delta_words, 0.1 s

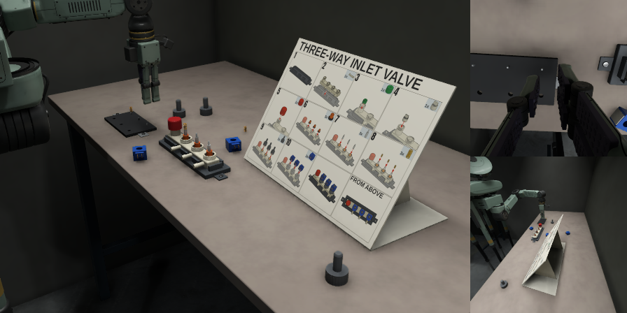R -243 442 1305, 0 100 0, 60 -1 -80, 20. Base. Camera 1391, -1 44 90, 100 2 0

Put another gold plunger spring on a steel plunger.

R left 28 down 10 away 42 ccw 23 B500500500
